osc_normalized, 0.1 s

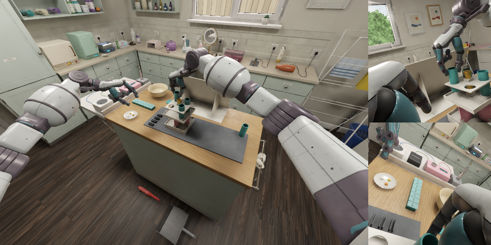R 855 45 223, 1 2 -100, 68 74 2, 16, tips 22 31 153, 23 81 155, 9 55 79. L 802 310 212, -4 -56 -83, -60 68 -43, 27, tips 21 -25 153, 23 -91 155, 8 -54 93. Base. Head 0 43. Camera 132 0 649, 73 0 -68, 0 -100 0

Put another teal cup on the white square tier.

[0.001, 0.001, -0.039, 0.000, 0.000, 0.000, 0.98, 0.000, 0.000, 0.000, 0.000, 0.000, 0.000, 0.000, 0.000, 0.000, 0.000, 0.000, 0.000, 0.000, 0.000, 0.000, 0.54, 0.000, 0.000, 0.000, 0.000, 0.000, 0.000, 0.000, 0.000, 0.000, 0.000, 0.000, 0.000, 0.000, 0.000]
